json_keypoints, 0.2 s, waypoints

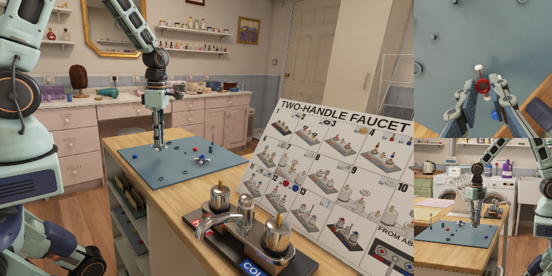R 415 72 84, 1 0 -100, -62 -78 0, 21. Base. Camera 90 -685 362, 55 77 -31, 82 -57 3
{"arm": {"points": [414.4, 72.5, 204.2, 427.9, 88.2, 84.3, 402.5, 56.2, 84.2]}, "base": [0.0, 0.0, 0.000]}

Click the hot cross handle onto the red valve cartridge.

{"arm": {"points": [410.5, 31.2, 223.9, 419.6, 43.3, 103.9, 403.2, 18.7, 103.9]}, "base": [0.0, -0.1, 0.000]}
